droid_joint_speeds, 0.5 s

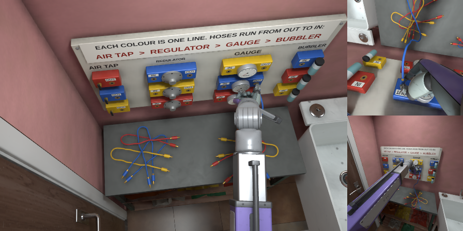R joints 16 101 105 -14 -54 -150, 753 -273 344, 78 -61 -9, 2 17 -99, 0, tips 14 44 121, 15 67 123, 7 33 70, -8 28 64, -17 31 56. Torso joints 687. Base. Camera 327 128 1277, 38 -9 -92, -24 -97 0

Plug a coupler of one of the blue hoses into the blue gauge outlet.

[0.00, -0.01, -0.025, -0.03, 0.00, 0.04, 1.00, -0.002, -0.021, 0.006, -0.002, 0.025, 0.003, 0.000, 0.000, 0.003, 0.001, 0.000, 0.004, 0.000, 0.000, 0.000, 0.000, 0.000, 0.000, 0.000]
